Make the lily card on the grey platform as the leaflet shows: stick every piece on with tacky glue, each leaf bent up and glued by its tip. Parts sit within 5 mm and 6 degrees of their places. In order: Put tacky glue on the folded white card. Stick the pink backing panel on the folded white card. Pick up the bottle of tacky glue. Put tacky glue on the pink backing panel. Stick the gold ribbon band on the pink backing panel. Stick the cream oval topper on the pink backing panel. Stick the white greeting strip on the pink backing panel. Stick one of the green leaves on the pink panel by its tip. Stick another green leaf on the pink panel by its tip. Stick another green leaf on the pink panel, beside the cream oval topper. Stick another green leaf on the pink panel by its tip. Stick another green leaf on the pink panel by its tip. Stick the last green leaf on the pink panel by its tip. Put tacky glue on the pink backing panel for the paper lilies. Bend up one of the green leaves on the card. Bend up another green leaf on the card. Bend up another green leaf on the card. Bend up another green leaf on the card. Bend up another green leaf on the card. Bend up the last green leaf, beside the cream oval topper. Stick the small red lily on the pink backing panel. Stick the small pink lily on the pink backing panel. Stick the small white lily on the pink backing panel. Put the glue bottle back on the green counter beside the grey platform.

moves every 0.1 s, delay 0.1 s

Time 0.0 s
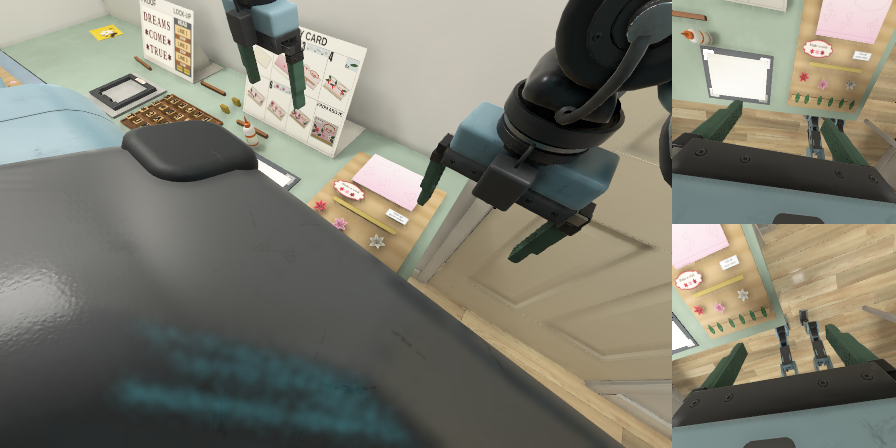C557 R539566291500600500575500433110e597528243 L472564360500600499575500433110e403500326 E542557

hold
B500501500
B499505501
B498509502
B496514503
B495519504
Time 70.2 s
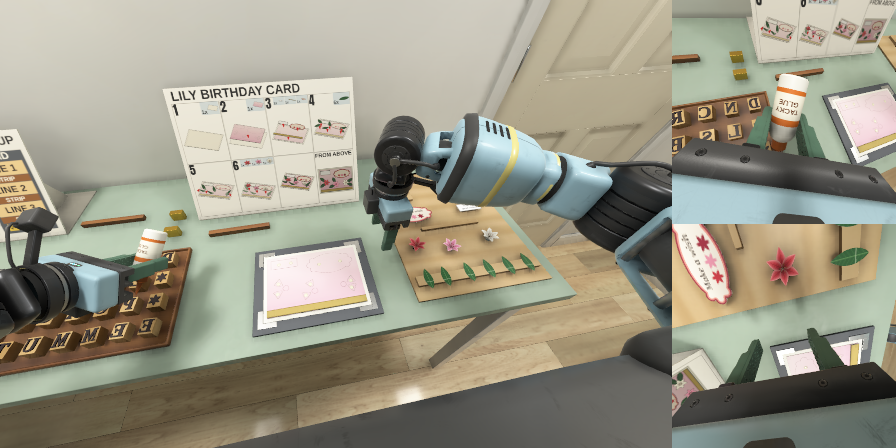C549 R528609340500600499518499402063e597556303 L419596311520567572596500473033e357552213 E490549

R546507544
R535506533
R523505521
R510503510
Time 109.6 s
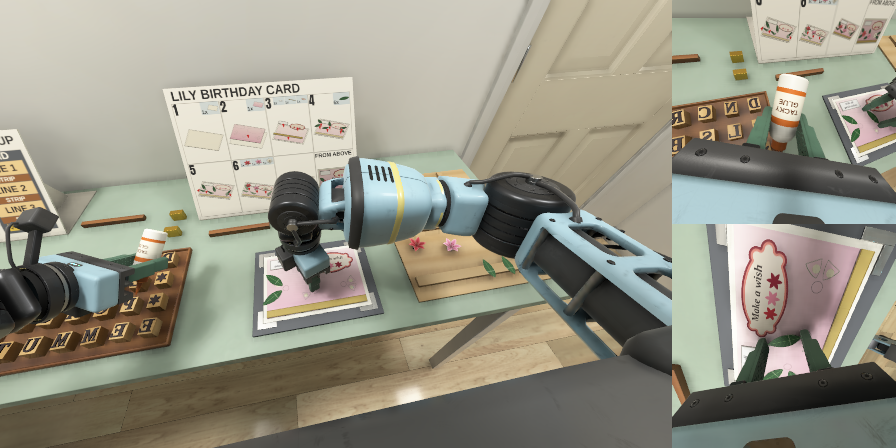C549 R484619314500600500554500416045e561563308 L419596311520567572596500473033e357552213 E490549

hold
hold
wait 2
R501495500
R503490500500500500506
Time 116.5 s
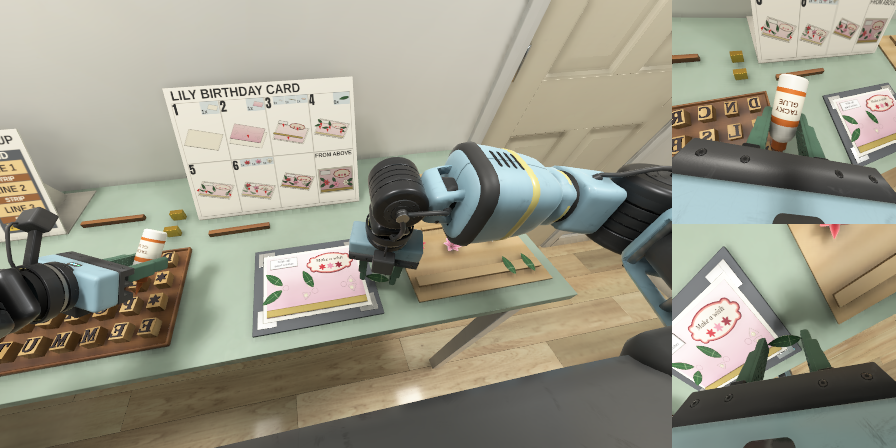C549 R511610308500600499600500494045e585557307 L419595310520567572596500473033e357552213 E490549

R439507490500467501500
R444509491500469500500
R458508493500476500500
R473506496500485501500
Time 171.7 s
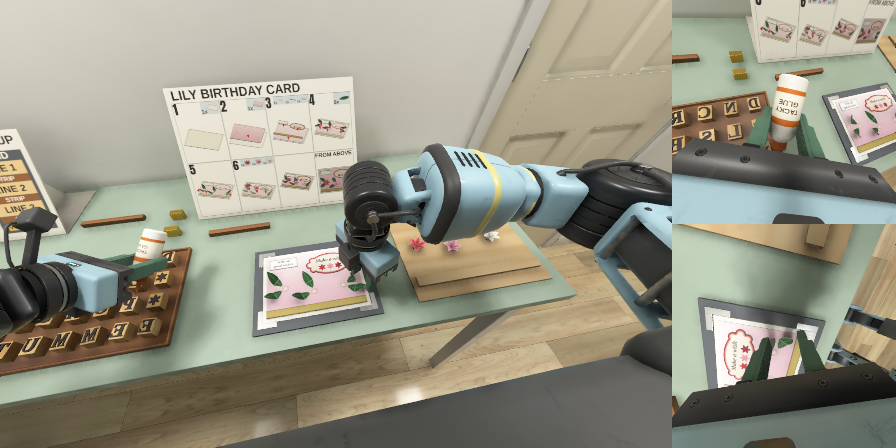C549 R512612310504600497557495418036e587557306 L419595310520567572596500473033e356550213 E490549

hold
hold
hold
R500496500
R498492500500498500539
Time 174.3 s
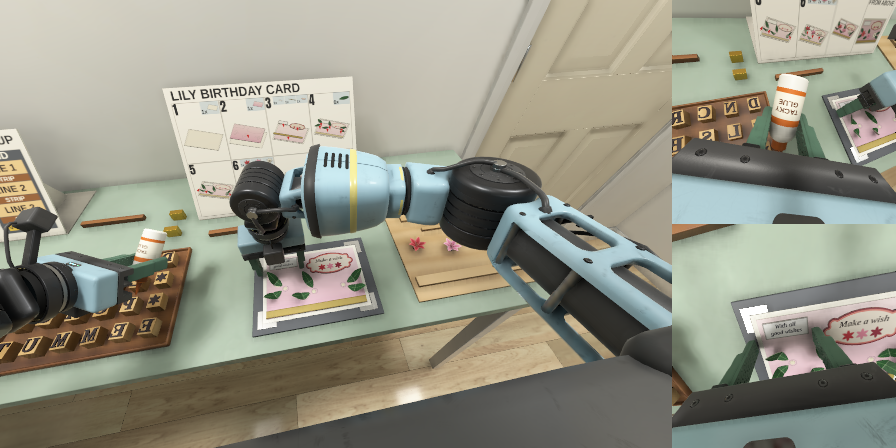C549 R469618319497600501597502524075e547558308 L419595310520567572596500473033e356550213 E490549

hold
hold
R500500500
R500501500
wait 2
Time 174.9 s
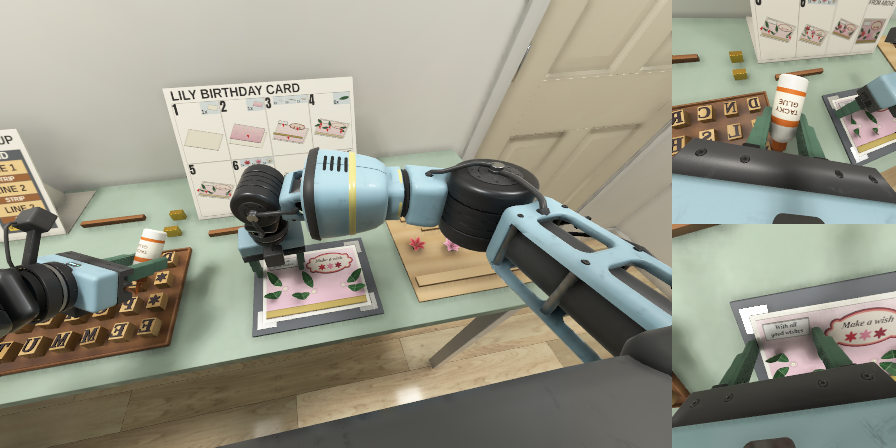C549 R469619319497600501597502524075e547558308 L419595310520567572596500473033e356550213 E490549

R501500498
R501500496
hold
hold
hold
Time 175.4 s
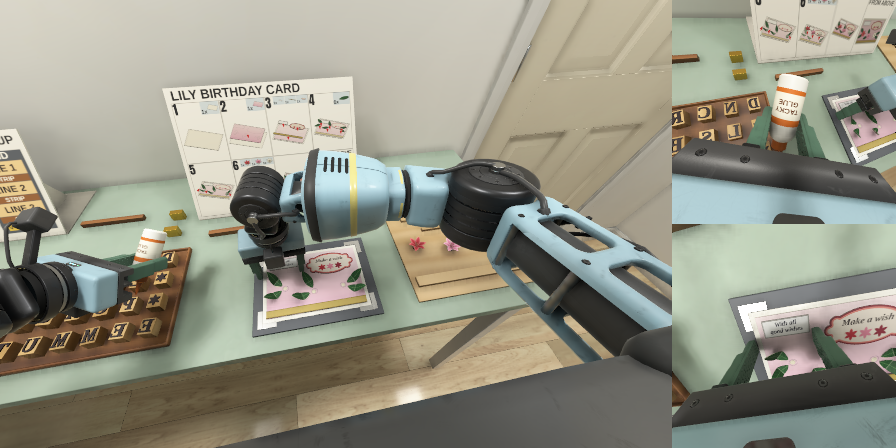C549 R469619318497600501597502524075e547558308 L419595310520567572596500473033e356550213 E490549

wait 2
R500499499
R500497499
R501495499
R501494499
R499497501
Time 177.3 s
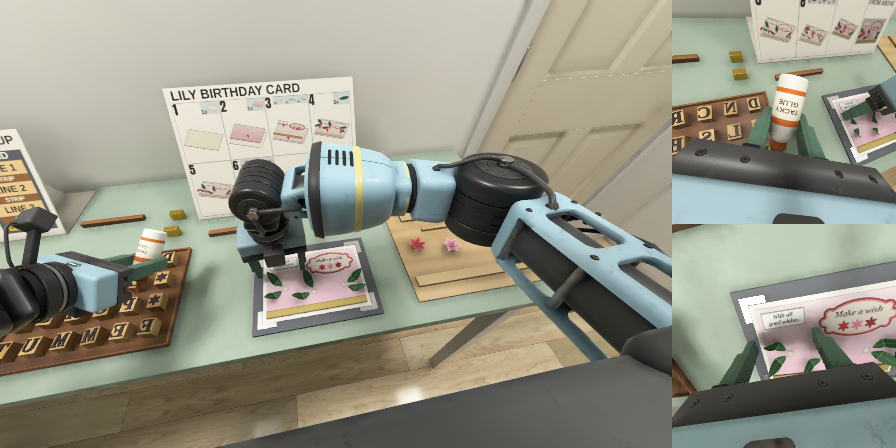C549 R470614316497600501597502524075e549556309 L419595310520567572596500473033e356550213 E490549

R505495491
R506497491
R507499491
R505500494
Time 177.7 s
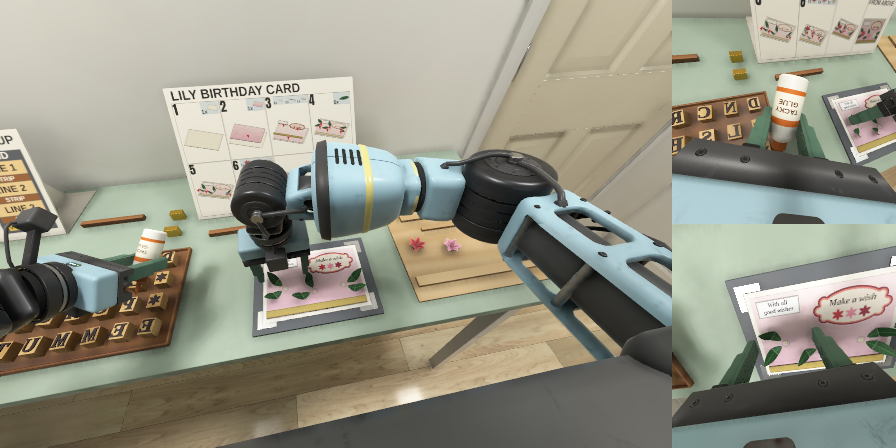C549 R473613312497600501597502524075e552556309 L419595310520567572596500473033e356550213 E490549

hold
hold
hold
hold
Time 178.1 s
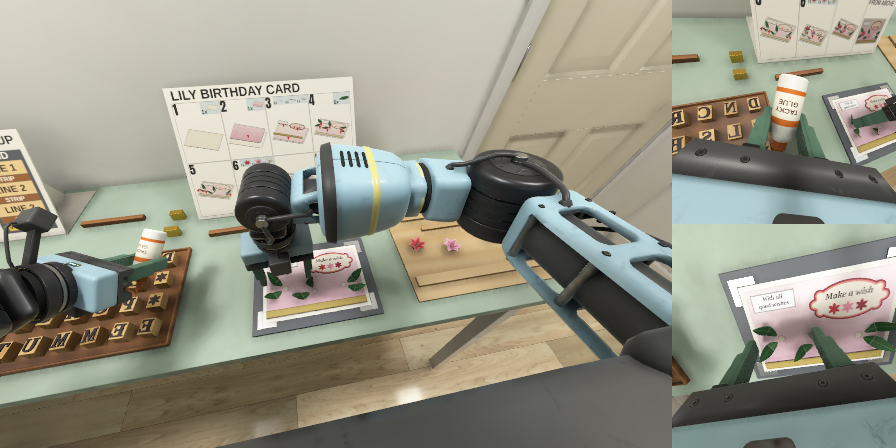C549 R474613311497600501597502524075e553556309 L419595310520567572596500473033e356550213 E490549

R500495500
R503491501500500500497
R516489505500501499500
R532490510499501498500
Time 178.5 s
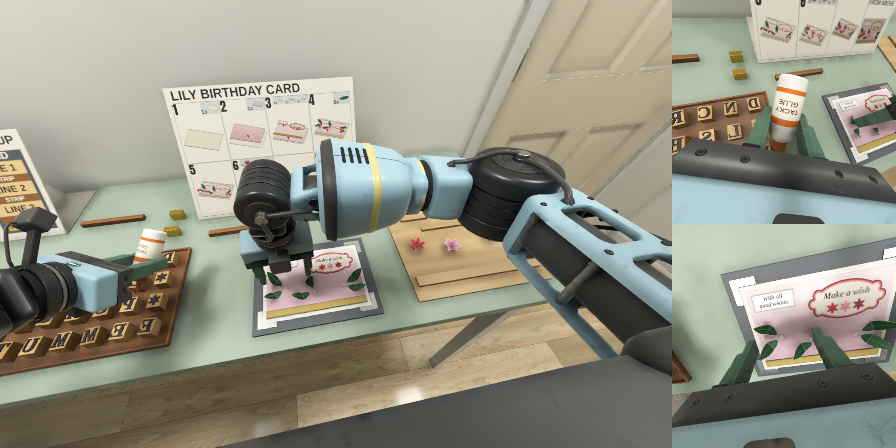C549 R475610311498600501597502524072e555554310 L419595310520567572596500473033e357550213 E490549

R548494516499501498497
R560499520499501499500
R566501521499502499497
R568501521499502499500
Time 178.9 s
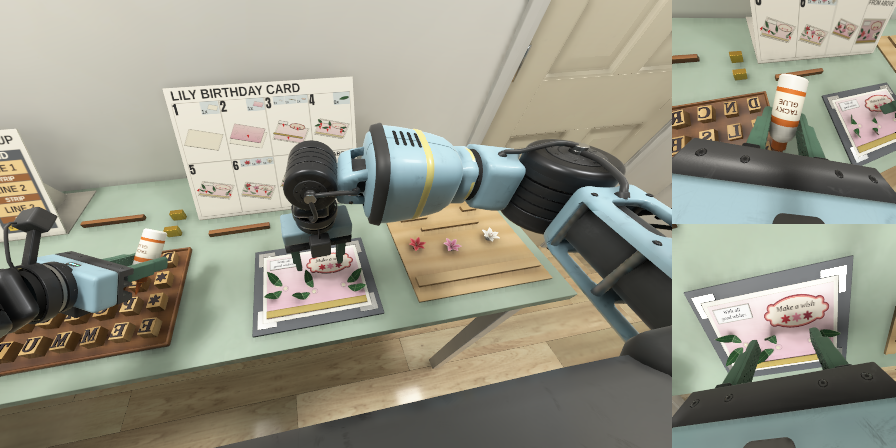C549 R497608319499600500598500522066e578553309 L419595310520567572596500473033e356550213 E490549

R567501521499502499497e557494485
R565501521e554495481
R564502521500501500497e550495478
R561504520500502500500
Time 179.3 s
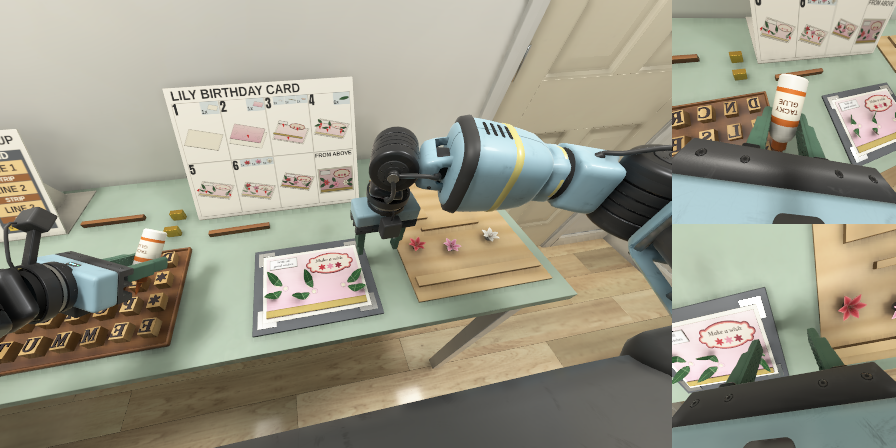C549 R527609328500600499598500519060e602551301 L419595310520567572596500473033e356550213 E490549

R547503516500502499497
R529503510
R513502504500500500497
hold
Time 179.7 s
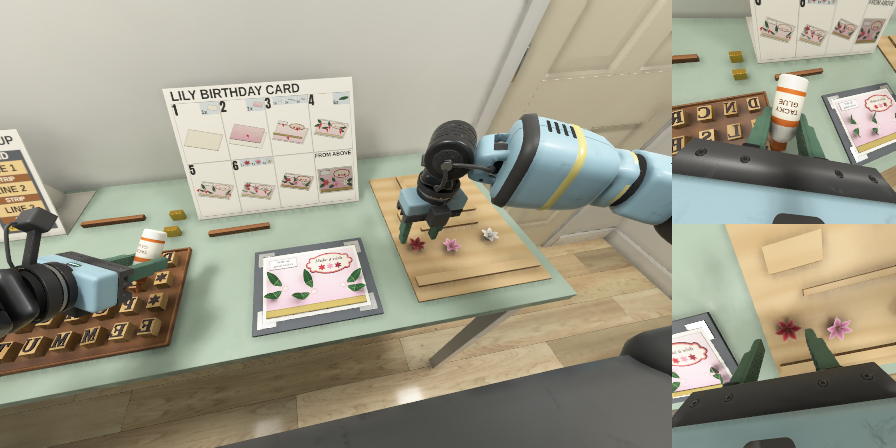C549 R545610334500600499598500517054e612550295 L419595310520567572596500473033e356550213 E490549

R500500500
hold
hold
R499503500
R500507500500500500497
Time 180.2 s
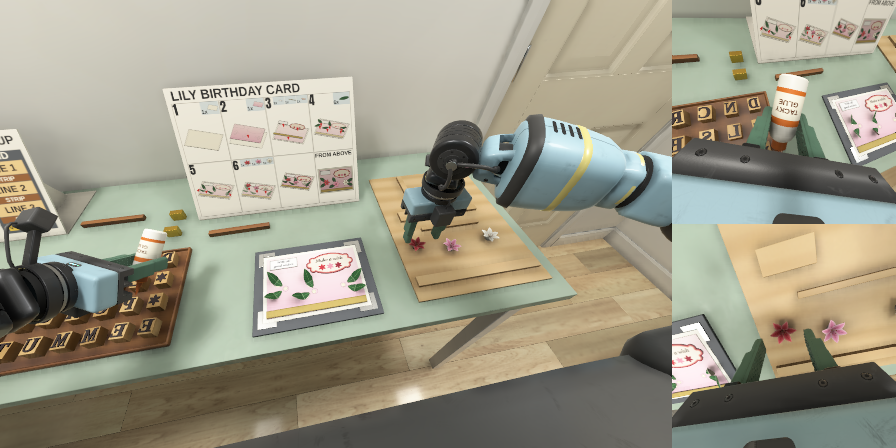C549 R545610334500600499598500517054e612551295 L419595310520567572596500473033e356550213 E490549

R500511500
R500513500500501500500
R500511499
R500507499
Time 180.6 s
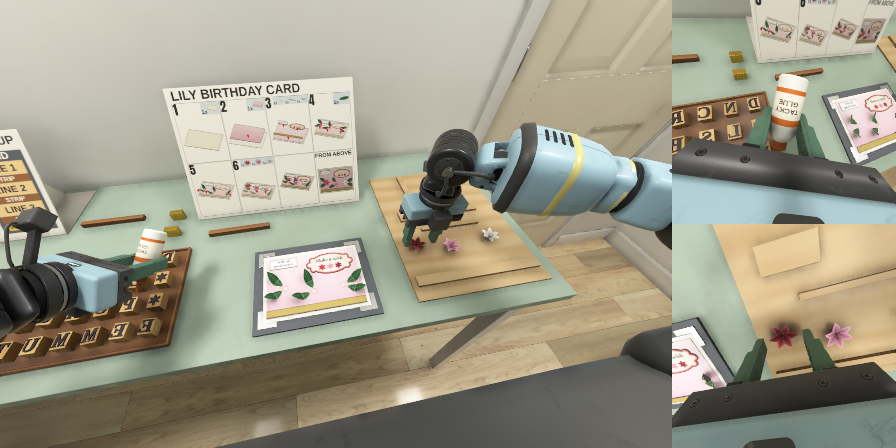C549 R545615334500600499599500517051e611553295 L419595310520567572596500473033e356550213 E490549

R500503500
hold
hold
R500500500500500500497
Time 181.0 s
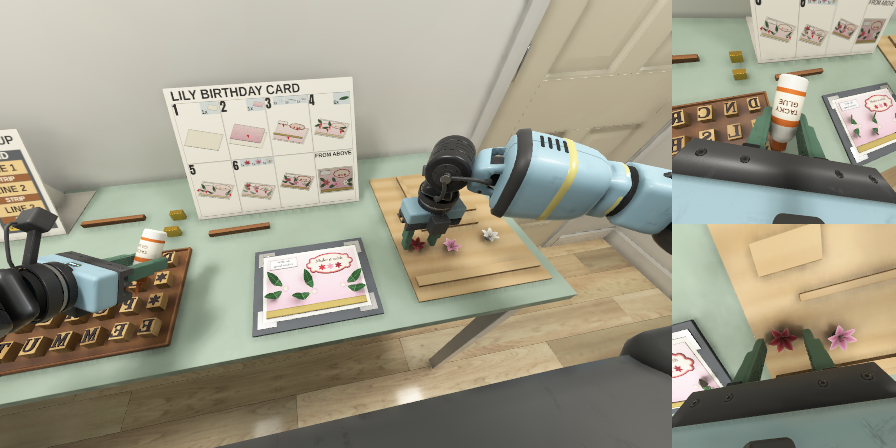C549 R545616334500600499599500517051e611553295 L419595310520567572596500473033e356550213 E490549

hold
R500500500500500500497
hold
R500500500500500500497
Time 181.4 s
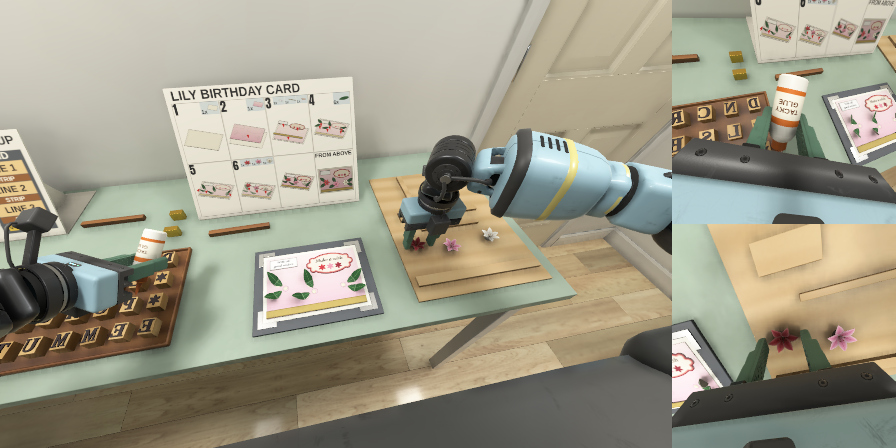C549 R545616334500600499599500517045e611553295 L419595310520567572596500473033e356550213 E490549

hold
R500500500500500500497
hold
R500500500500500500497
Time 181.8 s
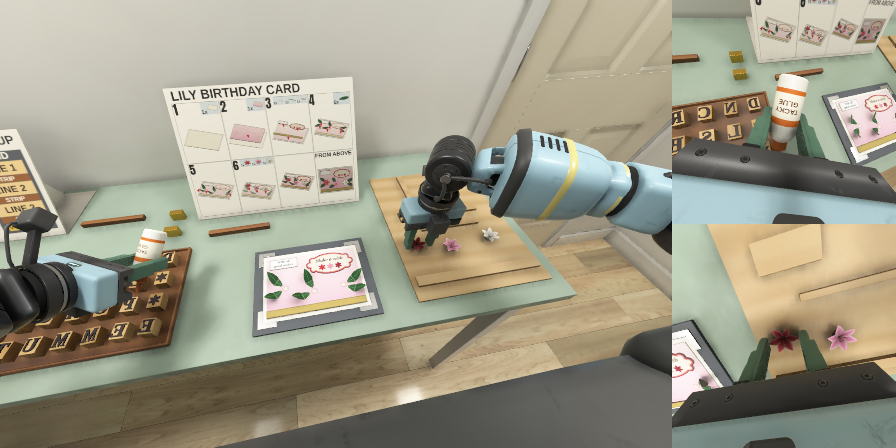C549 R545616334500600499599500517040e611553295 L419595310520567572596500473033e356550213 E490549

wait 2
R500497500
R498492499
R490486497
R479483493
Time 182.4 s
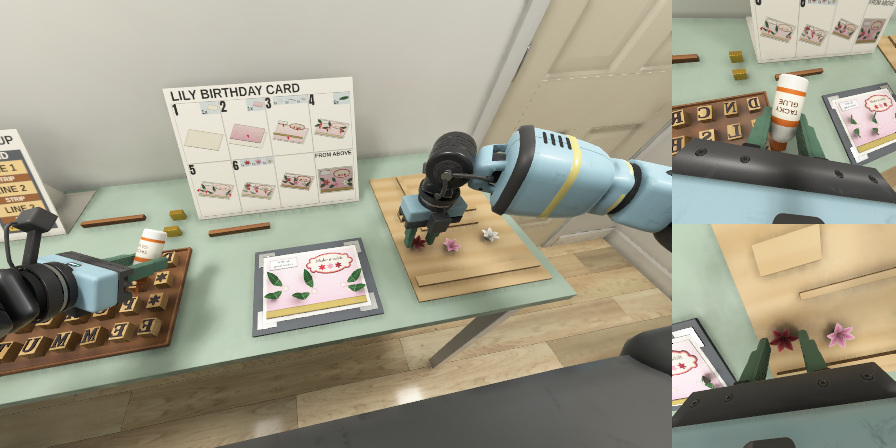C549 R543613334500600499599500516040e610552296 L419595310520567572596500473033e356550213 E490549

R465484487
R453488483500499500500
R444493480e459497521
R439496478
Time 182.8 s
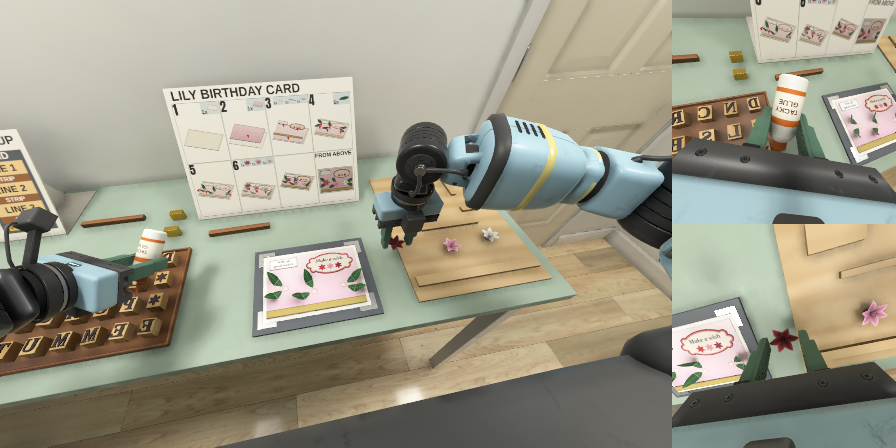C549 R524608326500600499598500517040e597551303 L419595310520567572596500473033e356550214 E490549

R440498478
R442500478500499500500
R443501479
R444501480
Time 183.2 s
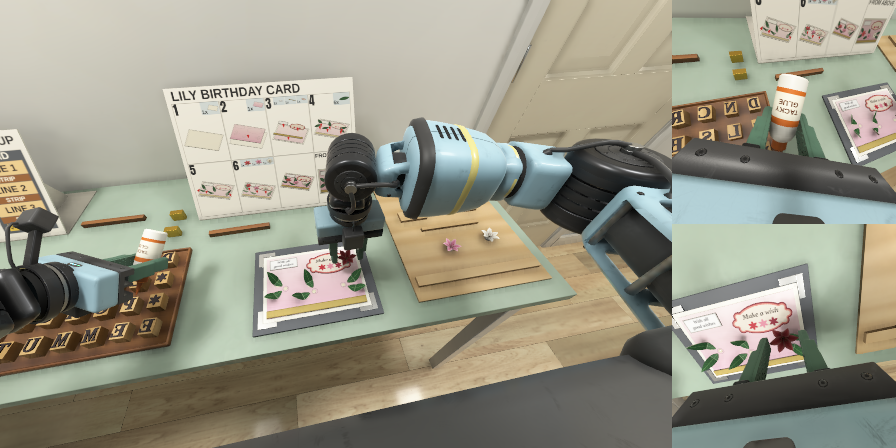C549 R497607317500600499598500518040e574552310 L419596310520567572596500473033e356550214 E490549

R444503480
R447504481
R460503485500499500500
R476502491
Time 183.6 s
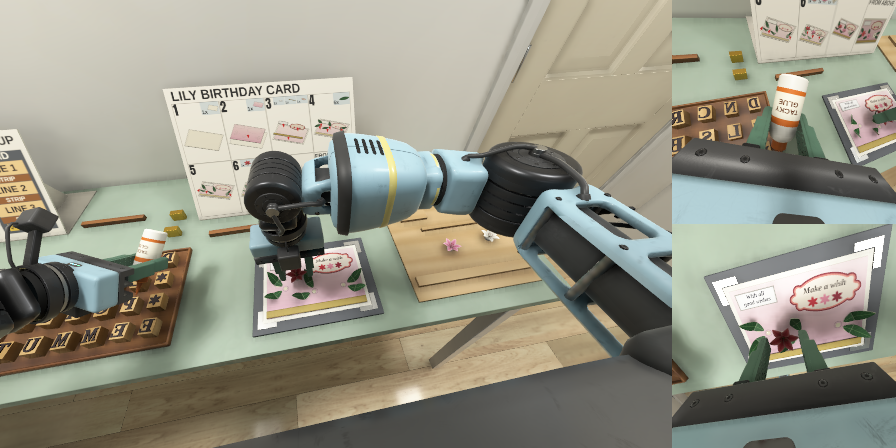C549 R476609309501600499598499519040e553554310 L419596311520567572596500473033e357550214 E490549

R490501496
hold
hold
R500500500
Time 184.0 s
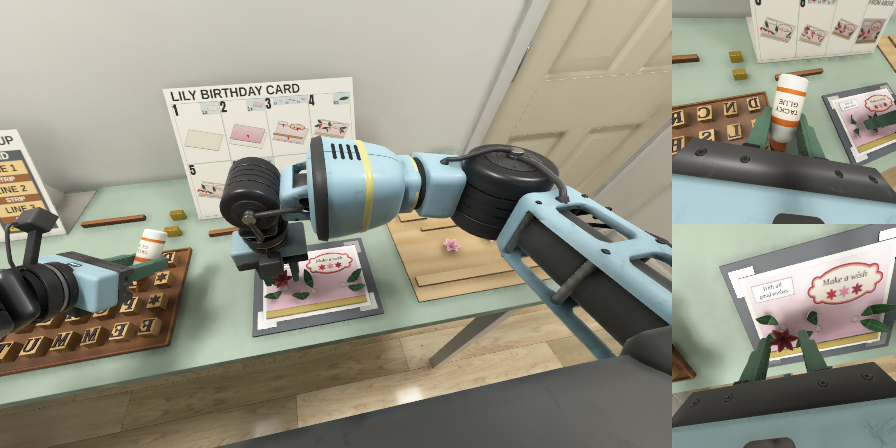C549 R473609308501600499598500519040e550554309 L419596310520567572596500473033e356550214 E490549

R500501500
R500504500
R500507501
R500511501
R500514500
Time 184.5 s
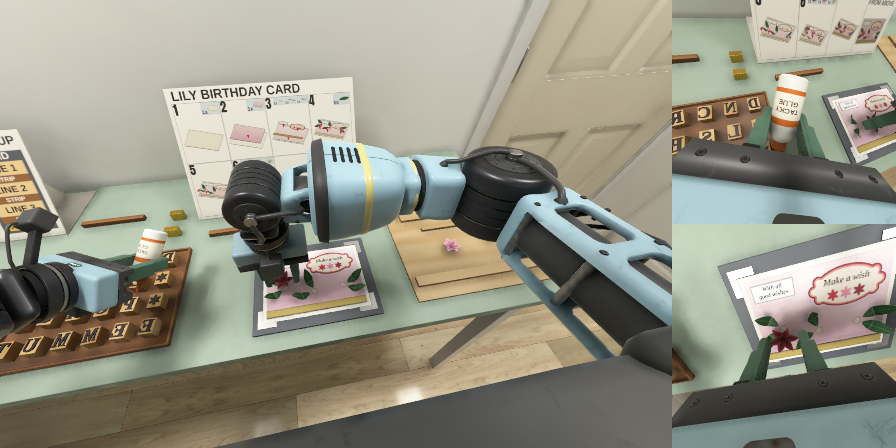C549 R473611308501600499598500519040e550555309 L419596310520567572596500473033e356550214 E490549

R500512500
R500508500
hold
hold
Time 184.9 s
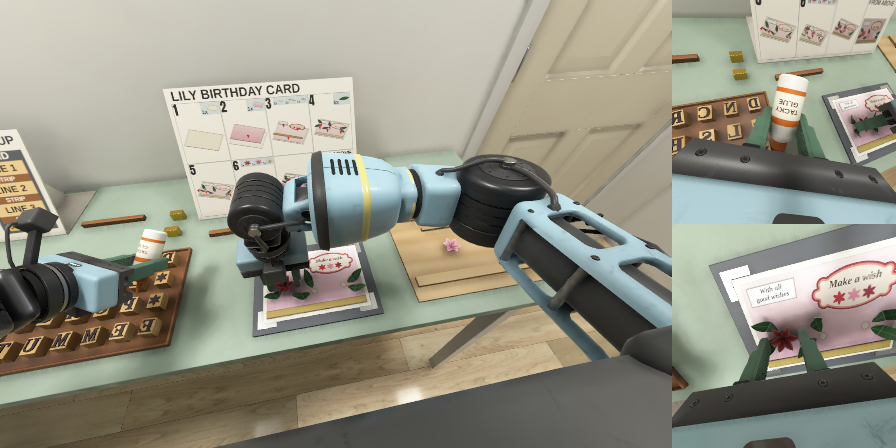C549 R473616308501600499598500519040e550557309 L419596310520567572596500473033e356550214 E490549

hold
R500500500500501500506
hold
hold
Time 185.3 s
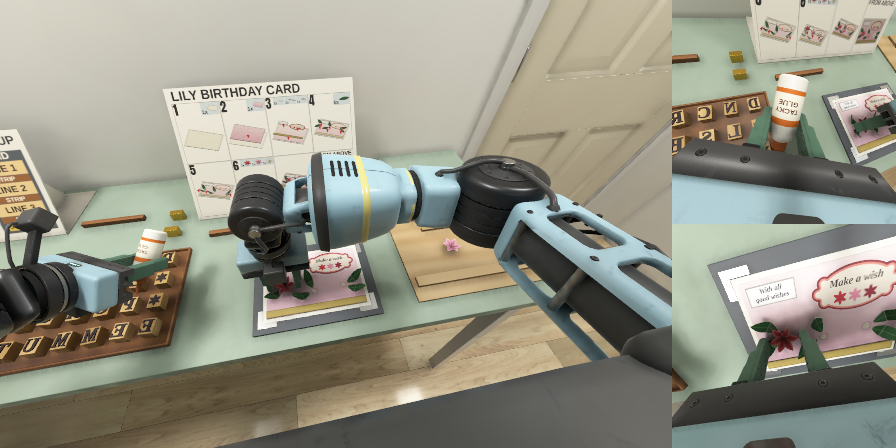C549 R473616308501600499598500518046e550557309 L419596310520567572596500473033e356550214 E490549

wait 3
R500496500
R503491501500500500506
R512487504500501500500
R524487507500503500500
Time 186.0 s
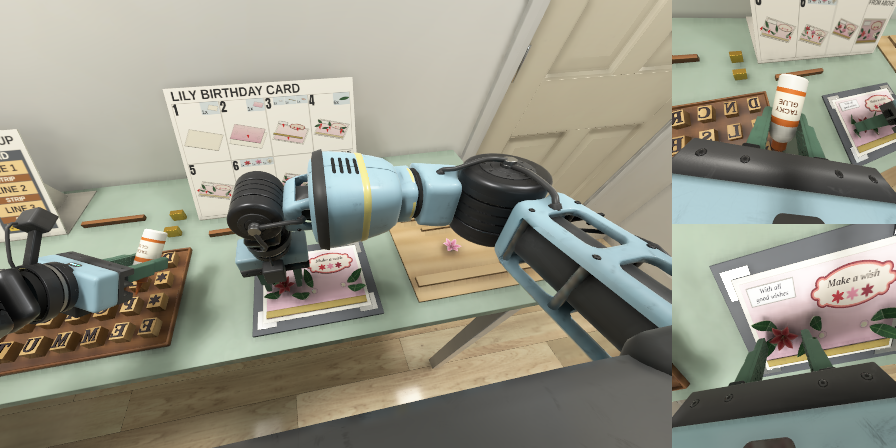C549 R474613308500600499598500518052e552556309 L419596310520567572596500473033e357550214 E490549

R541489511500505500500
R556493515500506500500
R563496517500506500500
R563498517500506500500e561494492
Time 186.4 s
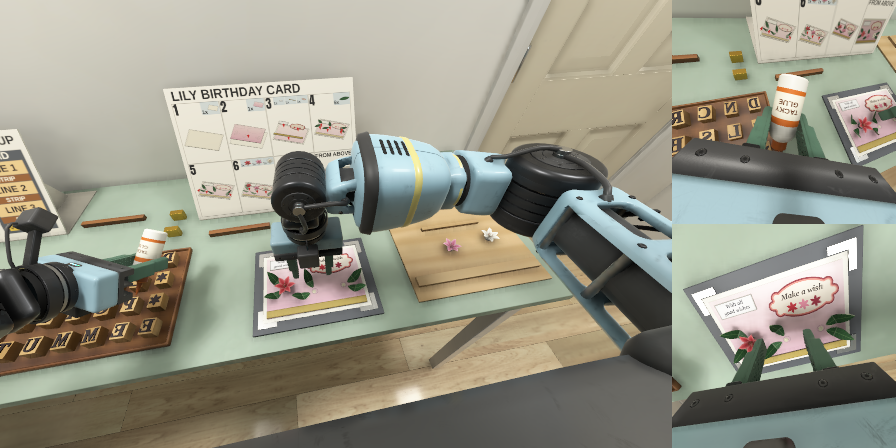C549 R494609314500600500599500510052e575554309 L419596310520567572596500473033e356550213 E490549

R561500516500507500500e557494488
R559500516500507500500
R560500516499506499500
R563500517499507499500
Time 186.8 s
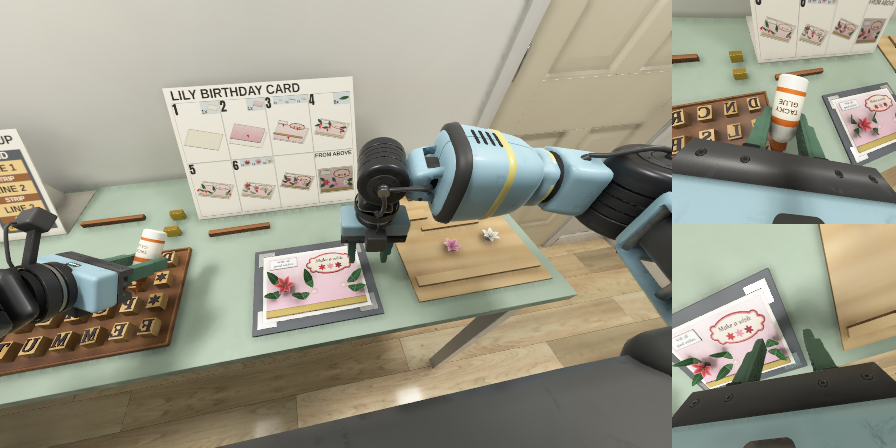C549 R521608321499600500600501500052e599551302 L419595310520567572596500473033e356550213 E490549

R564501518500507500500
R563501517500507500500
R559502516500506499500
R553503514500506499500e528494476
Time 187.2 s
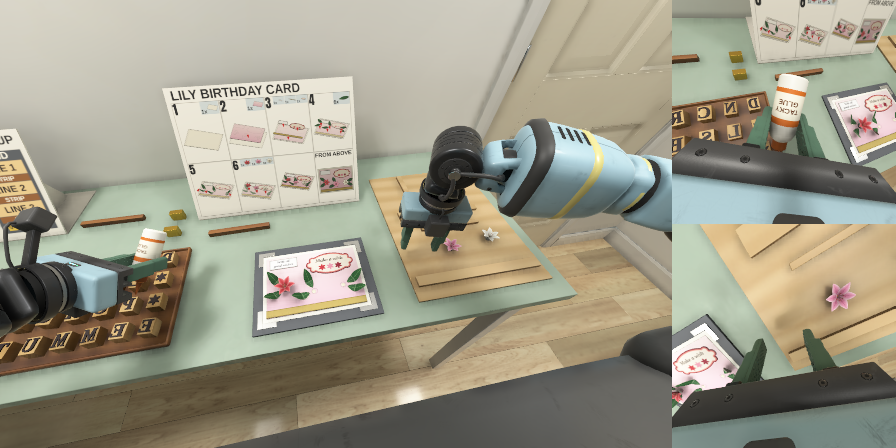C549 R549609329500600499599500490052e618550290 L419595310520567572596500473033e356550213 E490549

R541503511500505500500
R527502508500503500500
R513501504
R504500501
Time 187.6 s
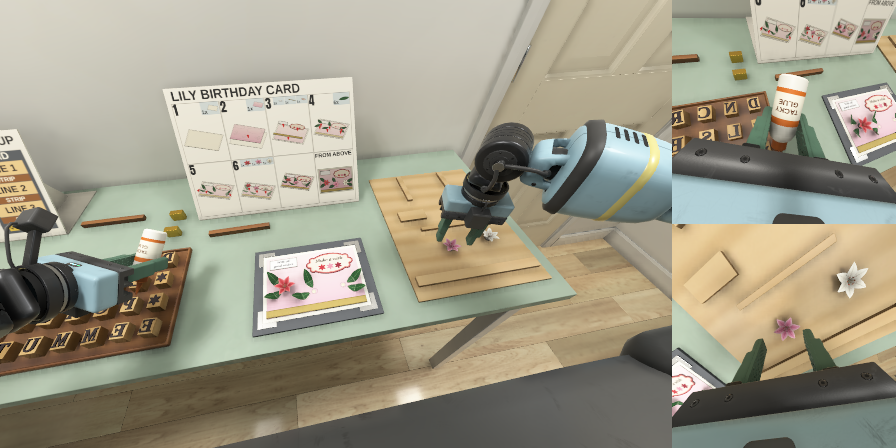C549 R564610333500600499599500484052e624549284 L419596310520567572596500473033e356550214 E490549

hold
hold
R499503500
R499507501
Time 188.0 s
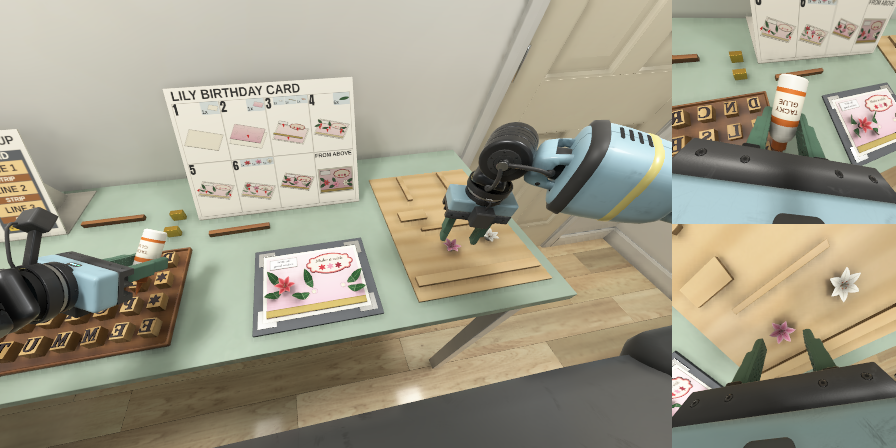C549 R565611333500600499599500484052e624549284 L419596310520567572596500473033e356550214 E490549

R499511501
R499513500
R500511500
R500507500
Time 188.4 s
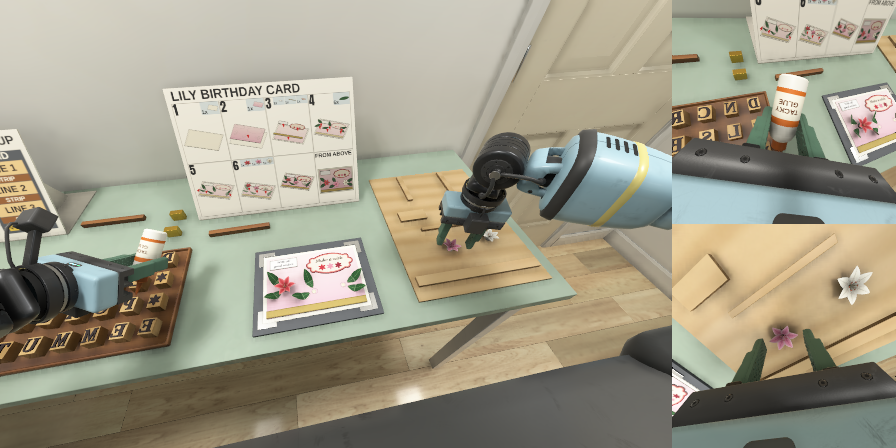C549 R564616333500600499599500484052e624551284 L419596310520567572596500473033e356550213 E490549

hold
R500501500
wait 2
R500500500500500500497
hold
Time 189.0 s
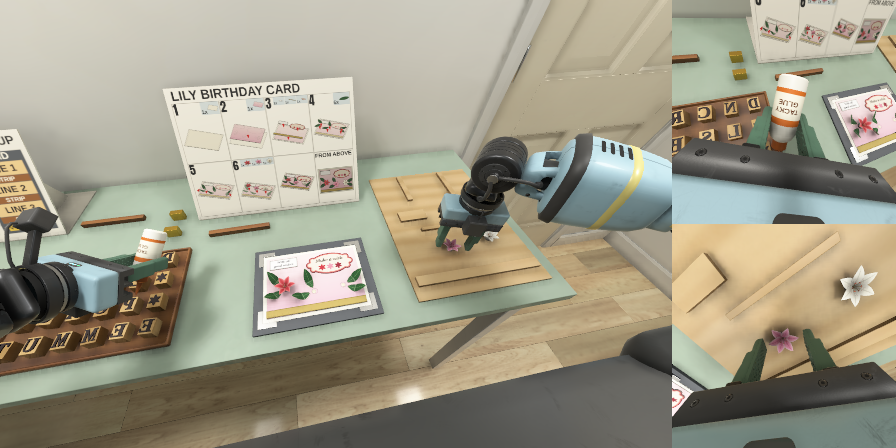C549 R564616333500600499599500484052e624552285 L419596310520567572596500473033e356550214 E490549

R500500500500500500497
hold
R500500500500500500497
hold
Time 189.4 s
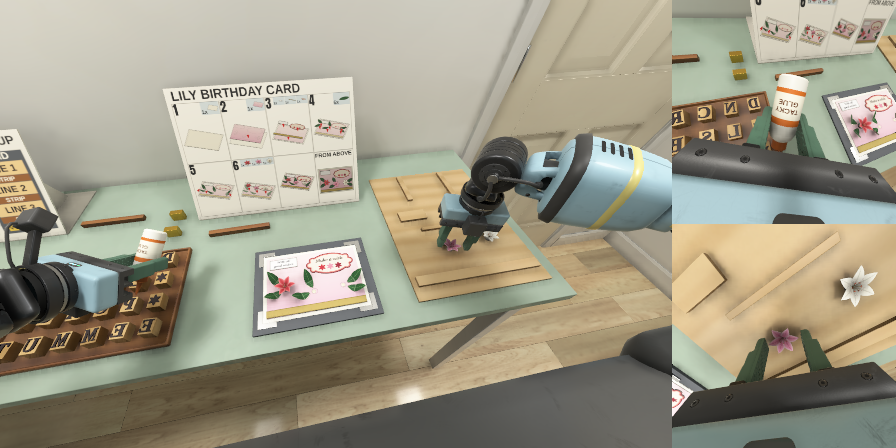C549 R564616334500600499599500484043e624552285 L419596310520567572596500473033e356550214 E490549

R500500500500500500497
hold
R500500500500500500497
hold
hold
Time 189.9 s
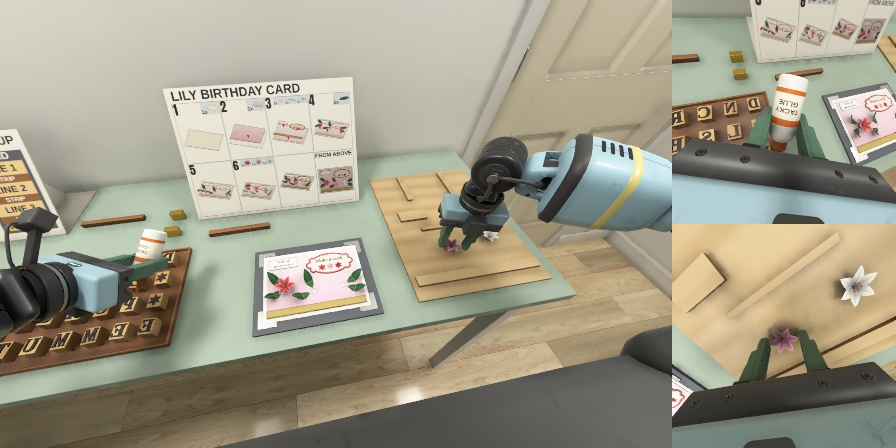C549 R564616334500600499599500484040e624552285 L419596310520567572596500473033e356550214 E490549

hold
R500496500
R498491499500501500500
R489485496500507500500
R477482492500515500500
R461485487500526500500
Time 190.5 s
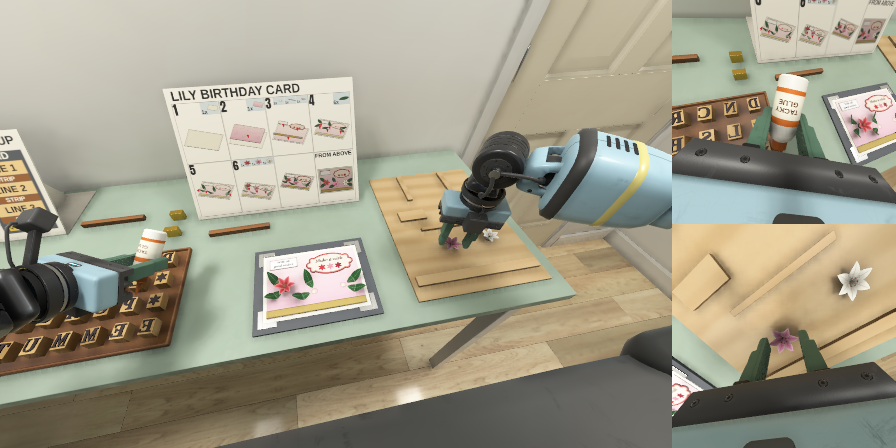C549 R561612332500600500597500476040e622550286 L419596310520567572596500473033e356550214 E490549

R449489482500534500500e476498522
R444493481500537500500
R443497481500538500500
R443500480500537500500
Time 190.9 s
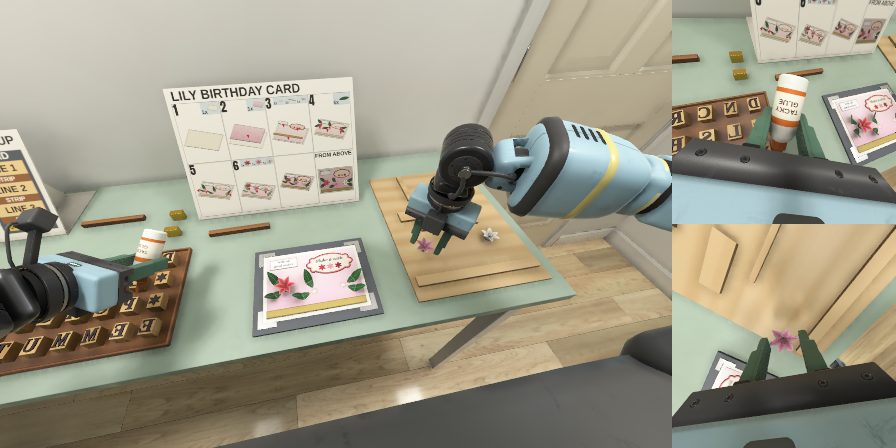C549 R539607325500600500573500432040e609551297 L419596311520567572596500473033e357550214 E490549

R443500480500537500500
R441500479500539500500e451505522
R439500479500541500500e446504520
R439502479501541500500
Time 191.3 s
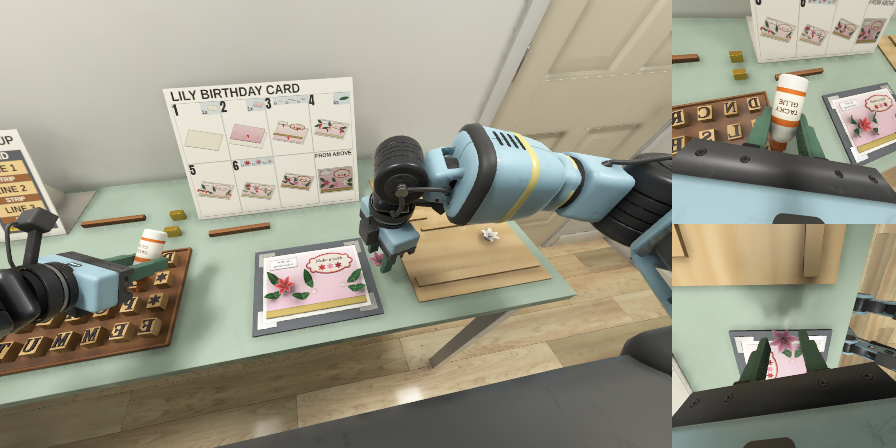C549 R513607315500600500524499403040e587554307 L419595310520567572596500473033e356550214 E490549

R441504480501539501500
R454503484500531501500
R470502489500521501500
R485502494500511501500
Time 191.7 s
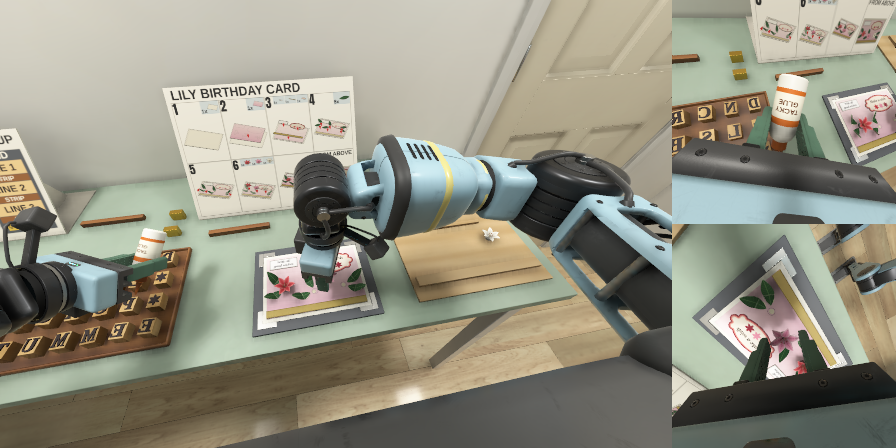C549 R491608307500600500473500404040e567557310 L419595310520567572596500473033e357550213 E490549

R495501498
hold
hold
hold
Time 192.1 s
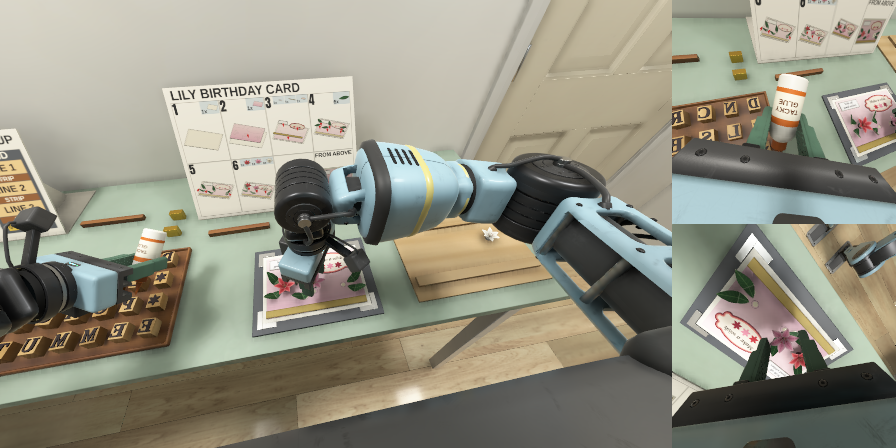C549 R488608306499600500467499406040e566557310 L419595310520567572596500473033e356550213 E490549

R500503501
R499507501
R499512500
R499515500
R500512500
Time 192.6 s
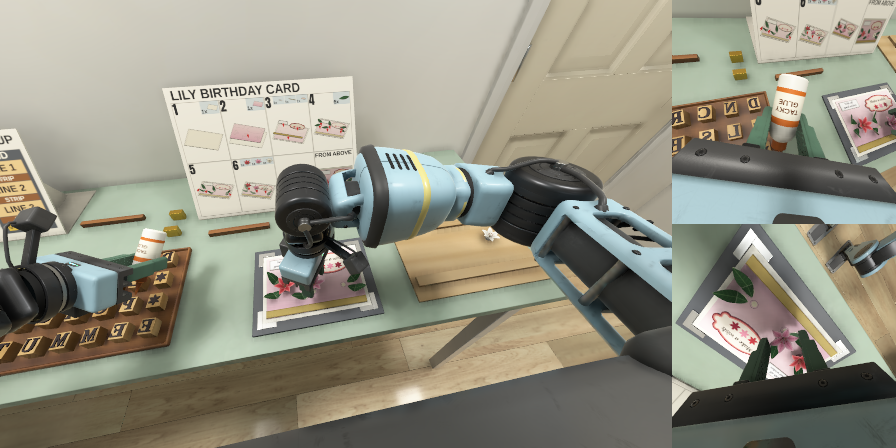C549 R488612307499600500467500406040e565560309 L419595310520567572596500473033e356550213 E490549

R500507500
R500503500
hold
hold
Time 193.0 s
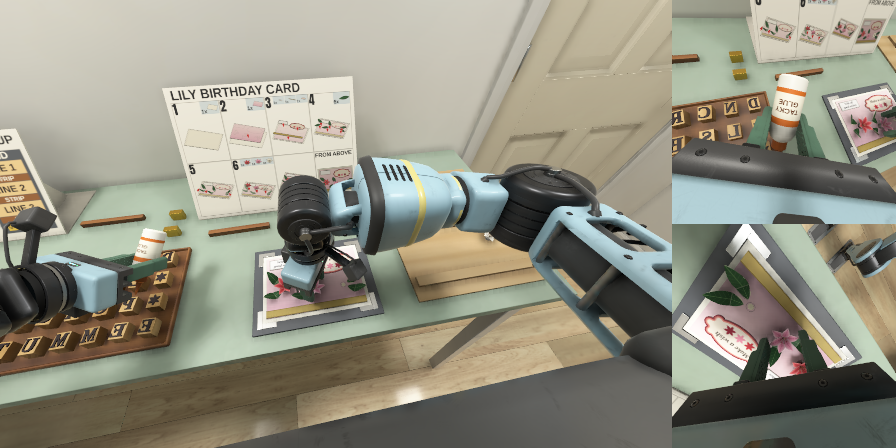C549 R488615307499600500467500406040e566561309 L419595310520567572596500473033e356550213 E490549

R500500500500501500506
hold
hold
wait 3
R501496500
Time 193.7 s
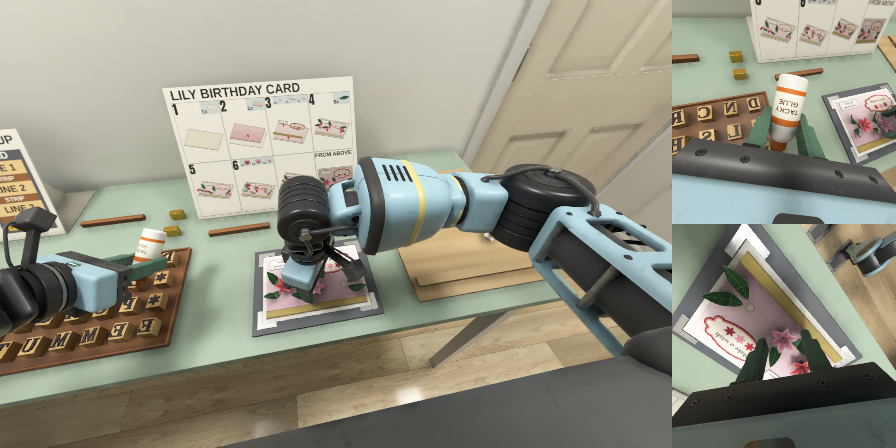C549 R488615307499600500466500406046e565561309 L419595310520567572596500473033e356550213 E490549

R503491501500500500506
R512488504500499500500
R524487508
R538489512500499500500
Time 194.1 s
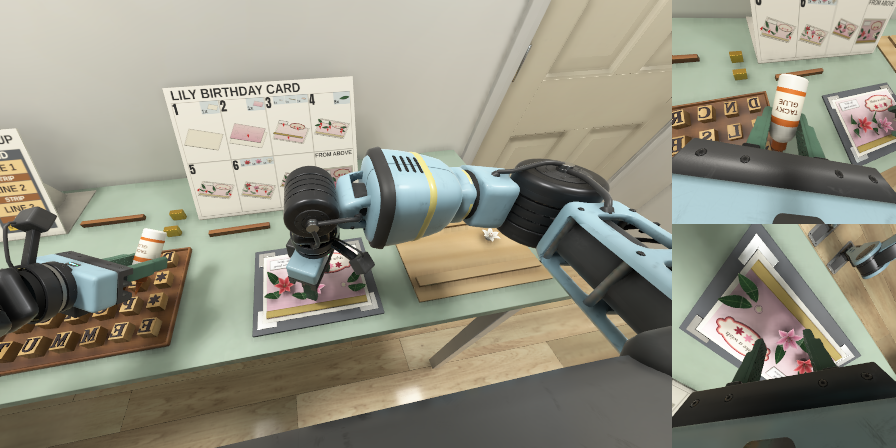C549 R493610309499600500467500406052e571558309 L419595310520567572596500473033e357550213 E490549

R550493516500498500500
R558497519500498500500e554491488
R561499520500498499500
R563499521500498499500
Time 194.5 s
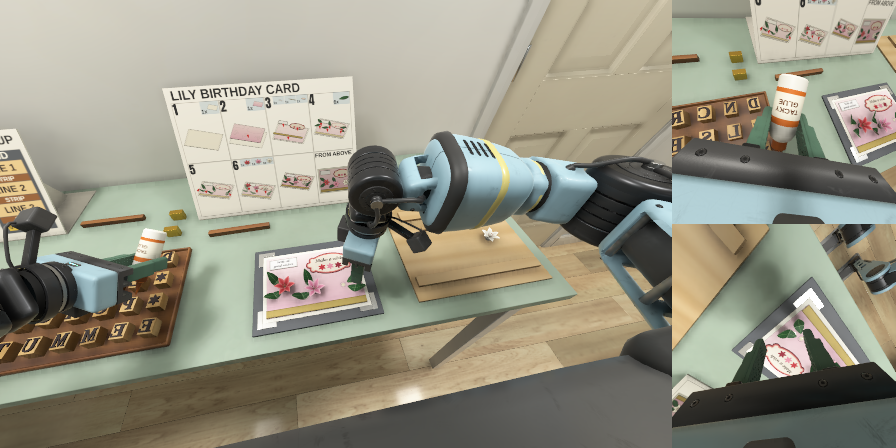C549 R517609317499600500470500405052e594555304 L419595310520567572596500473033e356550213 E490549

R563500521499498500500
R561500520500498500500
R558500519500498500500
R557500519500498499500
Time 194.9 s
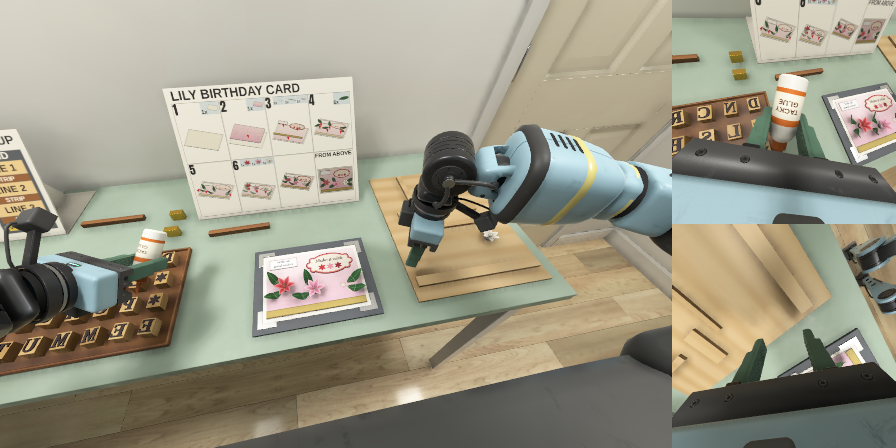C549 R544609326499600500473500404052e615553292 L419595310520567572596500473033e356550213 E490549

R557500519500498499500e531491474
R559501519500498500500
R561501520500498500500
R560502520500498500500
